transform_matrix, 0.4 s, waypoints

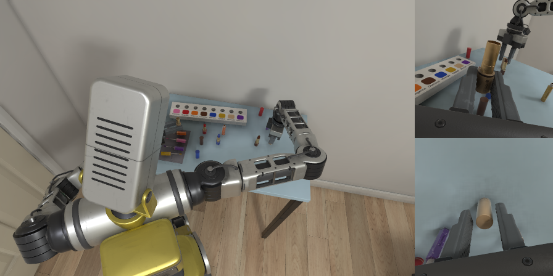R 264 -616 41, 0 0 -100, -75 66 0, 30. L 393 -223 149, -2 -100 0, -100 2 0, 18. Base. Camera -216 -89 999, 50 -22 -84, -35 -94 3
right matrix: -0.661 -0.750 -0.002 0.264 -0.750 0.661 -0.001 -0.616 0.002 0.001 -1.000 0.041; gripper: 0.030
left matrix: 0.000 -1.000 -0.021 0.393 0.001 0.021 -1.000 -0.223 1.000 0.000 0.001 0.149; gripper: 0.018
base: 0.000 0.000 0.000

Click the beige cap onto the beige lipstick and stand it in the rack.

right matrix: -0.659 -0.752 -0.004 0.264 -0.752 0.659 0.000 -0.616 0.003 0.003 -1.000 0.031; gripper: 0.000
left matrix: -0.005 -1.000 -0.022 0.393 -0.003 0.022 -1.000 -0.223 1.000 -0.005 -0.003 0.150; gripper: 0.000
